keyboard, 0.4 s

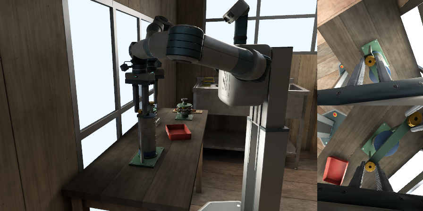R -40 255 1170, 0 100 0, -95 0 -32, 31. L -82 258 1005, 0 100 0, -84 0 55, 31. Base. Camera 1323, 0 23 97, 100 1 0

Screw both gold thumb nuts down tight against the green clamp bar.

R> q11 z15 L> q11 z15
